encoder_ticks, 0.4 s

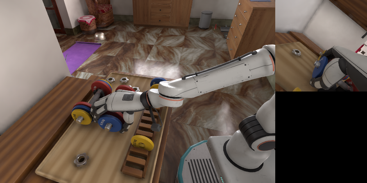R joints 2 -8 122 -65 11 63, 671 -38 72, 40 -10 -91, 89 -17 42, 98, tips 32 15 178, 31 126 178, 12 143 177, -4 142 172, -40 147 146. Torso joints 221. Base. Camera 543 379 596, 2 -76 -65, -100 1 -4
2071,1962,3432,1310,2179,2760,98,32,15,178,31,126,178,12,143,177,-4,142,172,-40,147,146,221,0,0,2048

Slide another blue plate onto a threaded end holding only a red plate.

2020,1978,3410,1197,2294,2886,84,34,38,176,30,106,178,6,142,178,-12,146,171,-40,147,146,222,0,-1,2047
